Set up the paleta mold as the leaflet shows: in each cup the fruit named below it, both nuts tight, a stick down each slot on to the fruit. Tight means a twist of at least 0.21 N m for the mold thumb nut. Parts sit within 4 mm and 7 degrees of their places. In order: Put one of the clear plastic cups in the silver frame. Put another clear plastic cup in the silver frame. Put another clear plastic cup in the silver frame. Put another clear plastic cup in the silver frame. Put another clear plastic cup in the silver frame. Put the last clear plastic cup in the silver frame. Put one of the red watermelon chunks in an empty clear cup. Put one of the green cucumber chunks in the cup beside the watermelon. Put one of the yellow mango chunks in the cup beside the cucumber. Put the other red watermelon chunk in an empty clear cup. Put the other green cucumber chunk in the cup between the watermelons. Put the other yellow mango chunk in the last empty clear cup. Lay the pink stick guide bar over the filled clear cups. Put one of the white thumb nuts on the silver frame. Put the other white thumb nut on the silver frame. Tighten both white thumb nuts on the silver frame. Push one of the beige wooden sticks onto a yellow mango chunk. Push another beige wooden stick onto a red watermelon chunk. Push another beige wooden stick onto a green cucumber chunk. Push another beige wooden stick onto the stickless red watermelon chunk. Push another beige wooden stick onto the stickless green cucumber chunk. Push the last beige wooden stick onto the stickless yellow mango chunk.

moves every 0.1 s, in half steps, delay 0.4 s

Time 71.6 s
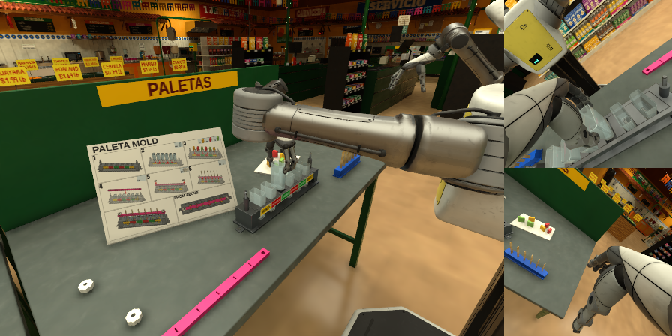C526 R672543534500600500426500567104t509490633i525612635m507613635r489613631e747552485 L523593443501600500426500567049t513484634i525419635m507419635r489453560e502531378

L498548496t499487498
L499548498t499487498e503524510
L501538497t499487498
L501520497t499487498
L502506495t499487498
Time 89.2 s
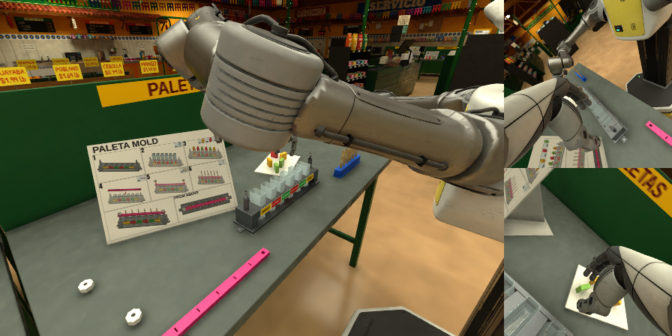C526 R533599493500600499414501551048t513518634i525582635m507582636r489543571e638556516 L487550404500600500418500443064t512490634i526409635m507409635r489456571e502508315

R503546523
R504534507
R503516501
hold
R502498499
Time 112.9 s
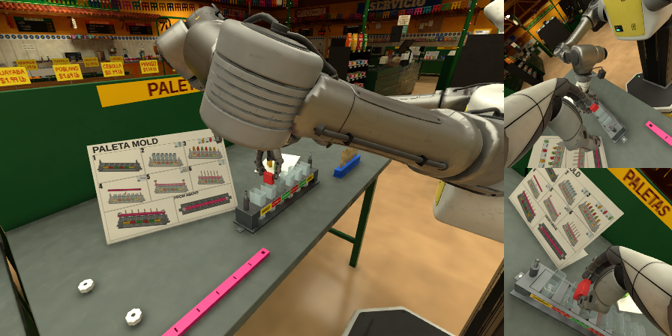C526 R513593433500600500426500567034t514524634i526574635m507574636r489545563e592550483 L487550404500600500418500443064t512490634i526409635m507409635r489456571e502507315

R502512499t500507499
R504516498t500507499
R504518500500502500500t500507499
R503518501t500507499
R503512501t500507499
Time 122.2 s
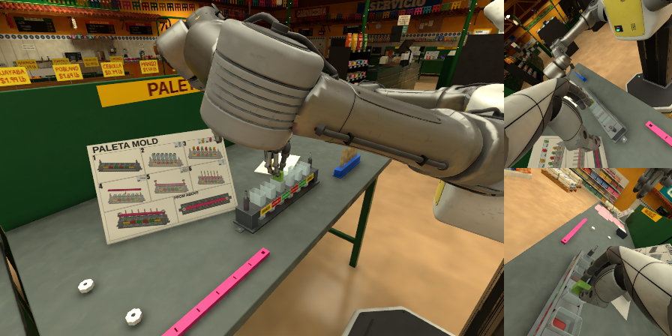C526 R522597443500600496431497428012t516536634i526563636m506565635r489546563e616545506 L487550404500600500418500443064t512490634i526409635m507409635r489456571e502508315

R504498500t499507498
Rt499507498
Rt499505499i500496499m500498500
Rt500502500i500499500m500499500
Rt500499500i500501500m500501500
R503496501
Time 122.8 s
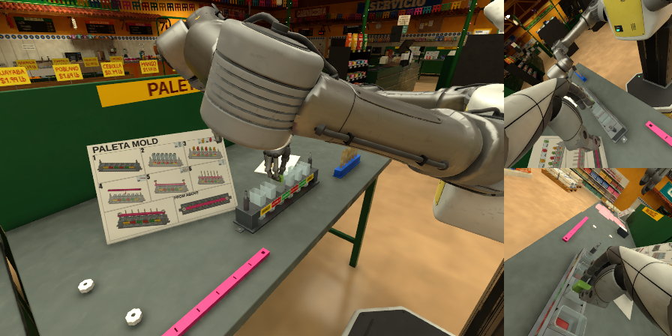C526 R522601443500600496431497428012t516536634i526563636m506565635r489546563e616548506 L487550404500600500418500443064t512490634i526409635m507409635r489456571e502508315

Ri500501500m500501500
Rt500499500i500501500m500501500
Rt500497500i500503500m500503500
R502496499t499494500i500508500m500507500r500499502
R503494501t499491500i500511500m500510500r500498505
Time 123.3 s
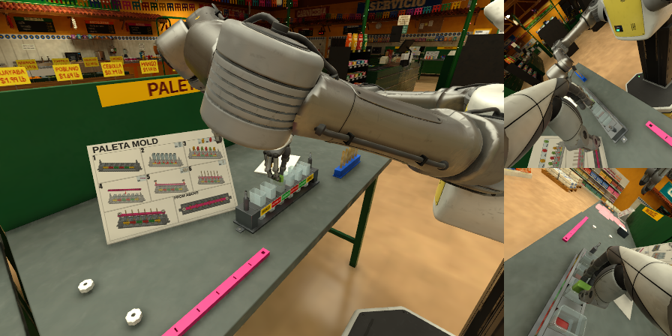C526 R522601443500600496431497428015t516534635i526565636m506566635r489546563e616547506 L487550404500600500418500443064t512490634i526409635m507409635r489456571e502508315

R504486507500502500500i500509499r500499506
R503478519502504499500r500499505
R502482544502508499500e511484508
R501492569500514500500r500500502e521488514
R500502588500518500500r500500501
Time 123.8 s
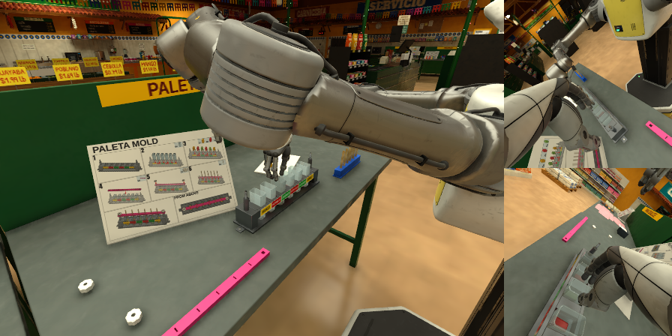C526 R522600444500600496431497428031t515527635i526574636m506574636r489544567e616547506 L487550404500600500418500443064t512490634i526409635m507409635r489456571e502508315

R501510598502518499500
R499510604503520501500
R500512606503520501500
R501512603503520501500
R501512603502520499500
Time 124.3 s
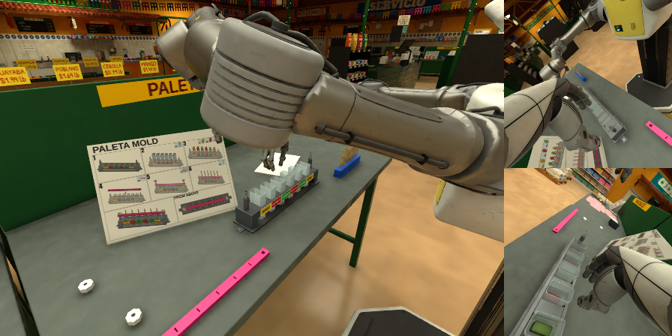C526 R521598460500600497423498437036t514524634i526577635m506577636r489544571e621544509 L487550404500600500418500443064t512490634i526409635m507409635r489456571e502507315

R499512604502520499500e513502504
R499512604503520501500e504502503
R500514601503520501500e500508500
R500520597503520501500e496512497
R501528582503516501500
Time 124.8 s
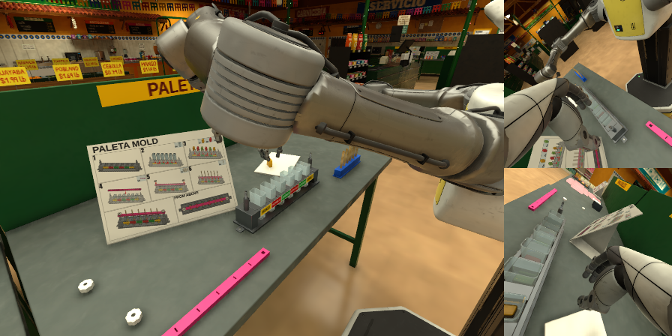C526 R521602489501600498412500452037t514524634i526577635m506577636r489544571e629546513 L487550404500600500418500443064t512490634i526409635m507409635r489456571e502507315

R502534562503512501500
R500532536503508501500
R500526513
R501514502
hold
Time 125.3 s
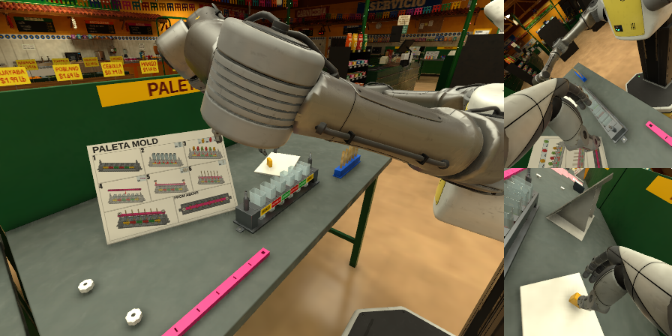C526 R520608515500600499405500468037t514524634i526577635m506577636r489544571e630548514 L487550404500600500418500443064t512490634i526409635m507409635r489456571e502507315

R504498498
hold
R504500498t501503500i500499500m500498500
R504506498t501506500i500495500m500495500
R504514496t501506500m500495500
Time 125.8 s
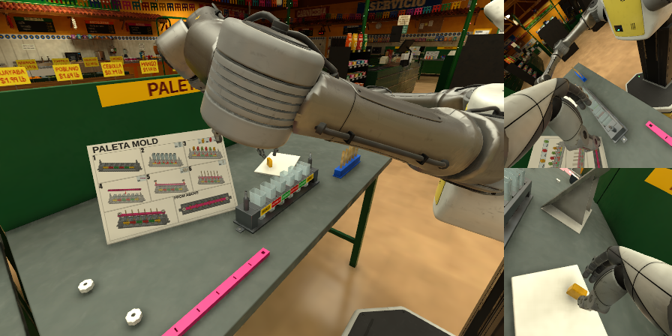C526 R520613519500600500405500470037t514524634i526577635m506577636r489544571e629551513 L487550404500600500418500443064t512490634i526409635m507409635r489456571e502507315

R505518497t501505500i500495500m500494500
R504518498501502502500t501505500i500495500m500494500
R502516499t501504500i500495500m500494500
R502512499t501505500i500495500m500494500
R504506500t501505500i500495500m500494500
Rt501505500i500495500m500494500
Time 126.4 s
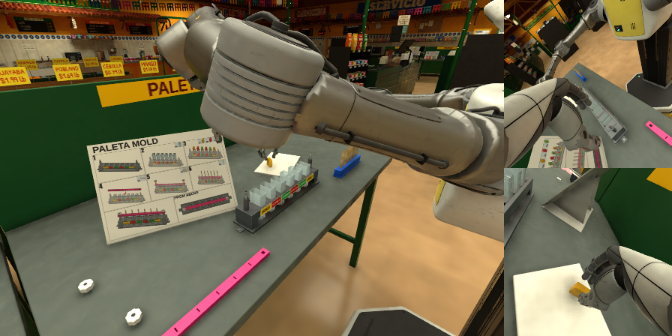C526 R520616518500600500405500470025t515530634i526572635m506571636r489544571e629553513 L487550404500600500418500443064t512490634i526409635m507409635r489456571e502507315

Rt500499500i500495500m500500499
R502500499t501505498i499498499m500497498
Rt501508498m500497498r500500497
R504496498t501509498
R504482498t501508498i500498499m500496499r500500497
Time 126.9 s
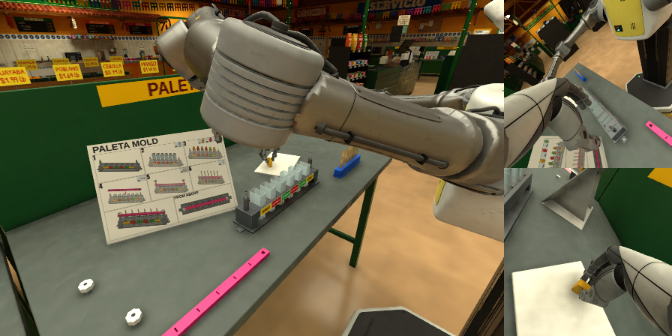C526 R520619518499600500404500471013t516535635i526565636m506564636r489544571e630555512 L487550404500600500418500443064t512490634i526409635m507409635r489456571e502507315

R501468493500498500500t501507498r500500497
R499454471500494500500t500506498r500500497
R495446446500492500500e487472500
R488452423500488500500r500501498e479472495
R485462404500484500500e475482490
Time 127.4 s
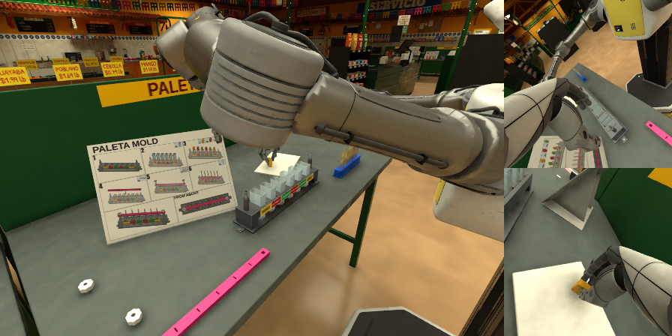C526 R520618518500600500404500471012t516536634i526565635m507564636r489544568e630554513 L487550404500600500418500443064t512490634i526409635m507409635r489456571e502507315

R486468397500484500500e471490488
R485472395499484498500e470490484
R485472395497482499500e463490481
R486472397498482501500e458488479
R485472395500484500500
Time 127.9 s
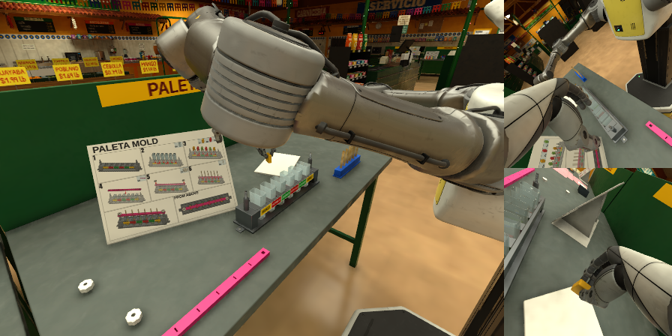C526 R517606502499600501407500462012t516536634i526565635m507564636r489544564e628547513 L487550404500600500418500443064t512490634i526409635m507409635r489456571e502507315

R486474397500484500500
R484470398498482501500
R485472395498482501500
R486474397500484500500
R486474397500484500500
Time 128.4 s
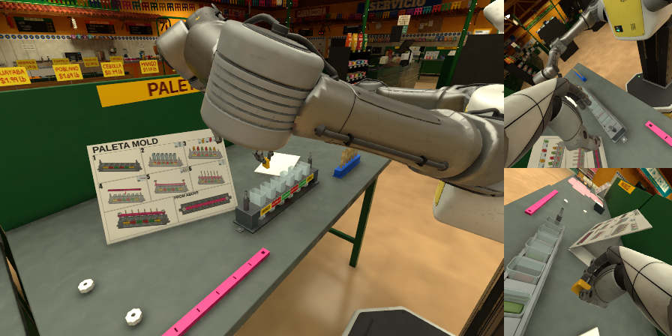C526 R512599473500600501415501448012t516536634i526565635m507564636r489545564e618543508 L487550404500600500418500443064t512490634i526409635m507409635r489456571e502508315

R485474395498484501500e448482455
R487478399498484501500e448486450
R489492412500484500500
R491506428500488500500
R495518455498494501500
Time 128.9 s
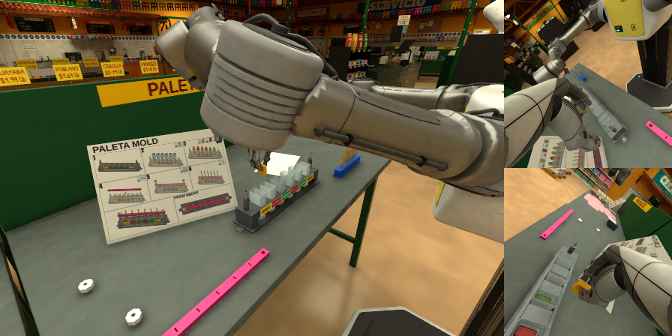C526 R507592445500600501424501435012t516536634i526565635m507564636r489545564e605541498 L487550404500600500418500443064t512490634i526409635m507409635r489456571e502508315

R499522480
R504514496498498501500
R504502500
R503498501501500502500
hold
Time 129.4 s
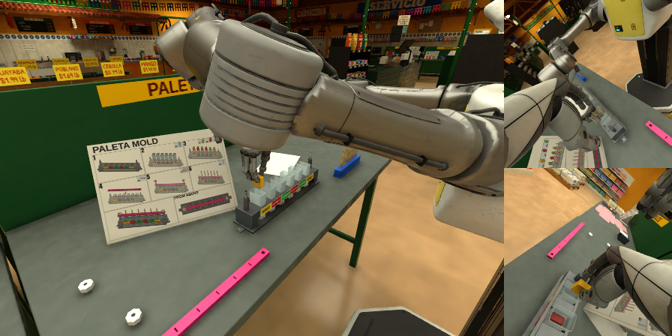C526 R503592423500600500432501426012t516536634i526565635m507564636r489545564e595540488 L487550404500600500418500443064t512490634i526409635m507409635r489456571e502507315

hold
R503500501500494500500
R502502499500488500500
R504504498
R503504501
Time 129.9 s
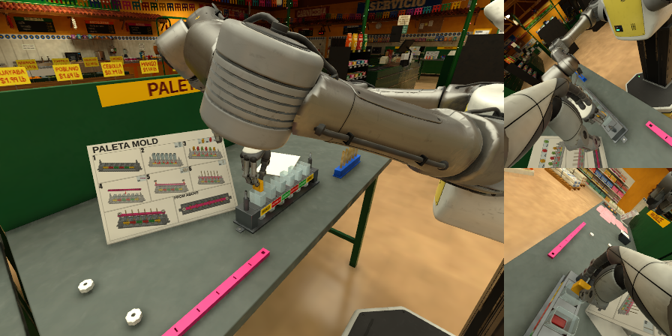C526 R503594422500600500433500426012t516536634i526565635m507564636r489545564e594542487 L487550404500600500418500443064t512490634i526409635m507409635r489456571e502507315

R503504501500498500500
R504508500
R504514500501500502500
R504518498
R504518500
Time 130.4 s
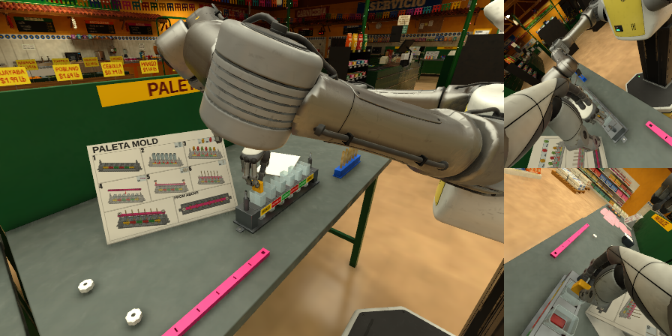C526 R503595422500600500437500422012t516536634i526565635m507564636r489545564e594543487 L487550404500600500418500443064t512490634i526409635m507409635r489456571e502507315

R504516500499500503500
R504508500
hold
hold
hold
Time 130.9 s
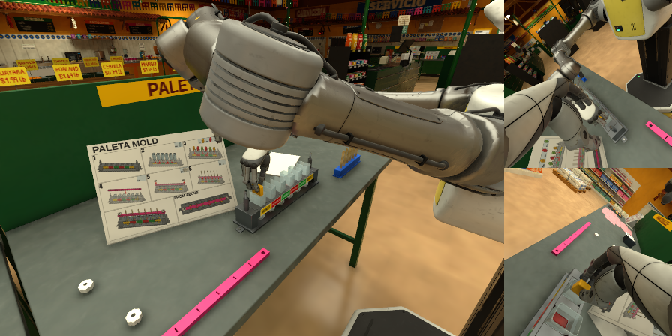C526 R503599422499600501438500422012t516536634i526565635m507564636r489545564e594545487 L487550404500600500418500443064t512490634i526409635m507409635r489456571e502507315

Rt500503499i500499500m500498499 L502508490500506500500t501496500i500504500m500504500
R502496499t500499500i500499500m500499500 L499520480500512500500t501493500i500505500m500507500
R502496499i500501500m500501500 L496536466500522500500t501495500i500505500m500505500
Rm500501500 L492550453500530500500t501496500i500505500m500505500
Rt500499500i500502500m500502500 L490564440500536500500t501496500i500505500m500505500
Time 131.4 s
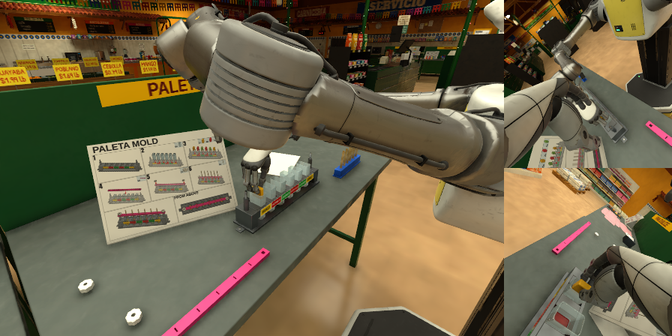C526 R503601422498600500438499422012t516536634i526565635m507564636r489545564e595547487 L487550404500600500418500443064t512490634i526409635m507409635r489456571e502507315

R503496501i500502500 L488572432498542501500i500504500e495526491
Rt499495500i500505500m500505500 L487576430498546501500t500501500i500501500m499500500e495526494
R504494500i500506500m500507499r500499503 L487576430498546501500t500496500i500503500m500502500r500500499e495528494
R509484500i500504500r500499505 L488578428498546501500t500499500i500501500m499500500r500500501
R513472500r500499505 L487578426498546501500m500501500
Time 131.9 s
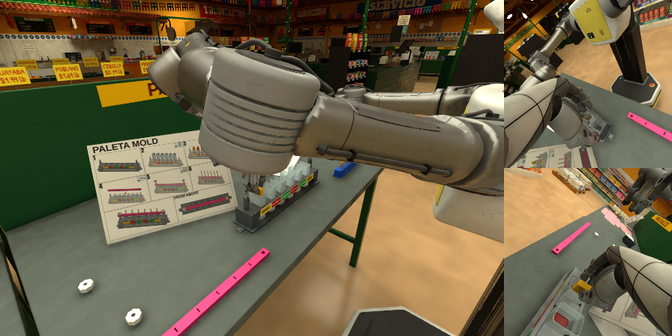C526 R503601422498600500438499422016t516534634i526566635m507566636r489545564e594546487 L485564391500600501406500467048t513482634i526417635m507418635r489456571e502513312

R530462501r500500504e510472515 L487578426498546501500r500500501
R547456503e523468527 L486578429498546501500e496522497
R560456503 L486578429498546501500t500499500e498526492
R564458503499500498500r500500501 L487576430499546503500e500532487
R564460503 L486578429499546503500e499532489
